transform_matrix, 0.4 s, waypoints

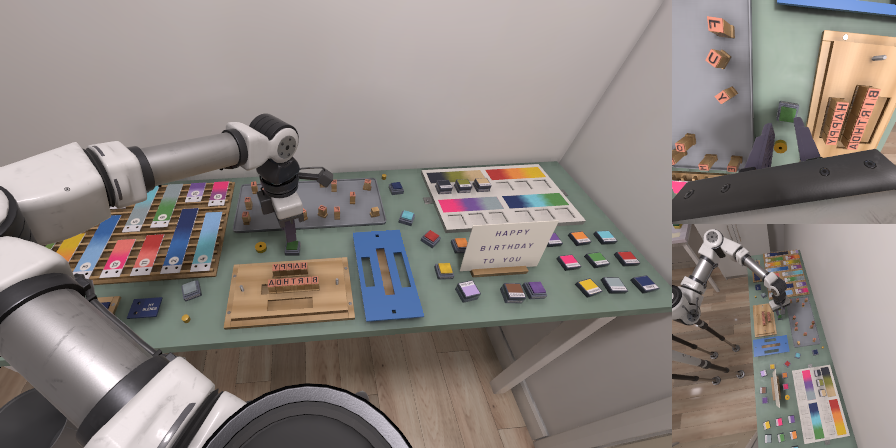R 700 -15 63, -1 0 -100, -99 -17 1, 28. Base. Head -13 48. Camera 247 -17 571, 65 -15 -74, -22 -98 0
matrix: 0.172 -0.985 -0.006 0.700 -0.985 -0.172 0.002 -0.015 -0.003 0.005 -1.000 0.063; gripper: 0.028
base: 0.000 0.000 0.000
head: -0.221 0.836

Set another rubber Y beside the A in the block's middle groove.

matrix: 0.424 -0.906 0.004 0.787 -0.906 -0.424 -0.002 -0.058 0.003 -0.003 -1.000 0.052
